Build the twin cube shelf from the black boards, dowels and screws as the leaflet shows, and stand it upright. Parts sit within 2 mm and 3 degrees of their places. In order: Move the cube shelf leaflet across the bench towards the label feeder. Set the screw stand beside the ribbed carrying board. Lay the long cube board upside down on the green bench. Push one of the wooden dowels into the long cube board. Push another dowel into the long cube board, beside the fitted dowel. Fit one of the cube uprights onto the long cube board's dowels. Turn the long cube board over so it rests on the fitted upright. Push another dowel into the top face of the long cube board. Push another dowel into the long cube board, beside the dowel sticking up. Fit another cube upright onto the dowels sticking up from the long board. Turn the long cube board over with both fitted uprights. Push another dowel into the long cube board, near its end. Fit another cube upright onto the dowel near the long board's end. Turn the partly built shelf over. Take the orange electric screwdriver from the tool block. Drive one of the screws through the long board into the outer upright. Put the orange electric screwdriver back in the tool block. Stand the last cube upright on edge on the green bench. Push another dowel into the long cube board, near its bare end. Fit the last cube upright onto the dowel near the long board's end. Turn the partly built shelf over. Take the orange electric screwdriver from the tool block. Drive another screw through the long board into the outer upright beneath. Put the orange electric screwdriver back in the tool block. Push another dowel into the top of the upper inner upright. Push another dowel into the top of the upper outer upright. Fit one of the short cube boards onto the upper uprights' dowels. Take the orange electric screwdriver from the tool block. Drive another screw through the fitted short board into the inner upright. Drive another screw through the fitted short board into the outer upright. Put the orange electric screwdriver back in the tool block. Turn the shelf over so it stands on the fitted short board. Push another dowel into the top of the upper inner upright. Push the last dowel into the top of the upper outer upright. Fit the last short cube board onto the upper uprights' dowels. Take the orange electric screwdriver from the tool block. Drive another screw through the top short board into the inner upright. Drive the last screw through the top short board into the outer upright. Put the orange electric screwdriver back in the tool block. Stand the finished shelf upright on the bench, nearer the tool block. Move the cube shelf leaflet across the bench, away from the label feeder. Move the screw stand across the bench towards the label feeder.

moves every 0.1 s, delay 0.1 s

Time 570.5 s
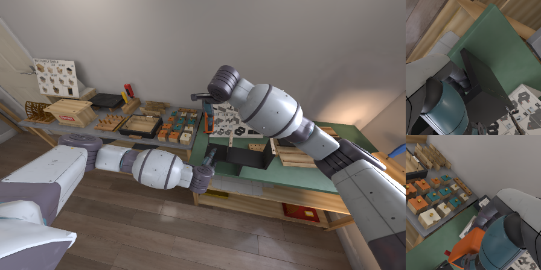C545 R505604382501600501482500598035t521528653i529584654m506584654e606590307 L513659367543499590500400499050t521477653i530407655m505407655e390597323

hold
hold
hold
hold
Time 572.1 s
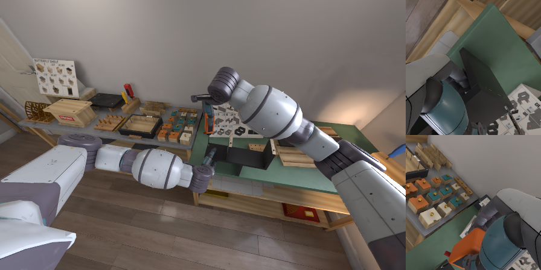C545 R505605381501600500482500598036t518529653i529583654m506585654e606590306 L513658367543499590500400499050t521477653i530407655m505407655e389596323

R501514500
hold
L501501502
R501514501
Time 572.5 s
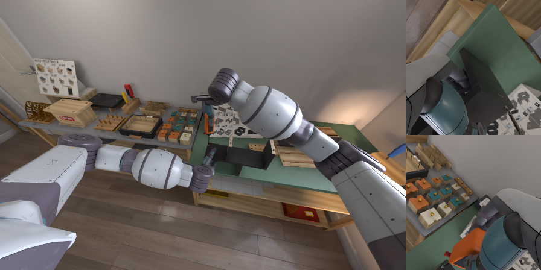C545 R505605381501600501482499598036t517529653i529583654m506586654e606591306 L513658368543499590500400499050t521477653i530407655m505407655e390596324

hold
hold
hold
R502513501
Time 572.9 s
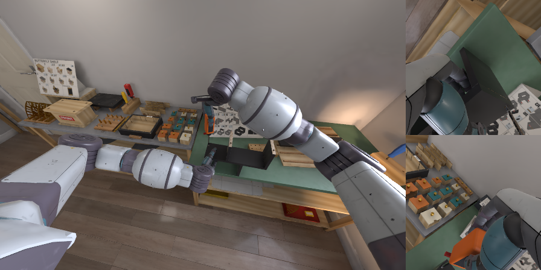C545 R505605381501600501482499598036t516529653i530583654m506586655e606591306 L513658367543499590500400499050t521477653i530407655m505407655e390596323

hold
hold
hold
hold
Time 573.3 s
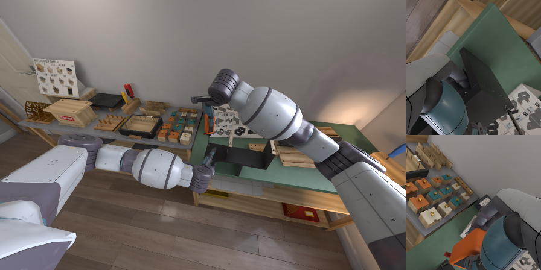C545 R505606381501600501482499598036t515529652i530583654m506586655e606591306 L513658367543499590500400499050t521477653i530407655m505407655e390596323

L500501501
L500502501
hold
hold
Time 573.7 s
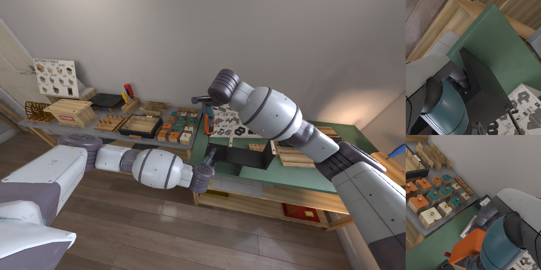C545 R505606381501600501482499598036t515529652i530583654m506586655e606591306 L513658367543499590500400499050t521477653i530407655m505407655e390597323

L500501501
hold
hold
R501513500 Lt500497501i500503500m500503500
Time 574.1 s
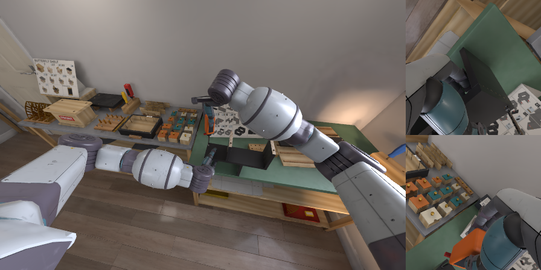C545 R505606381501600501481499598036t515529652i530583654m506586655e606591306 L513658367543499590500400499050t521477653i530407655m505407655e390597323

R501515500e502504497 Lt500494501i500505500m500506500
Re502504497 Lt500494500i500505500
R501515501t510541486i500476492 Lt500494500i500505500m500506500
Lt500494500i500505500m500506500
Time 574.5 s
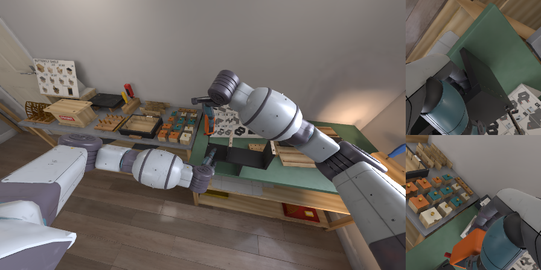C545 R505607381501600501481499598036t514529652i530582653m506586655e607591306 L513659368543499590500400499040t521472654i530412655m506412655e390597324

R501515501 Li500505500m500506500
R502515501 Lt500495500i500505500m500506500
R502515501 Lt500495500i500505500m500506500
R502516501 Lt500495500i500505500m500506500
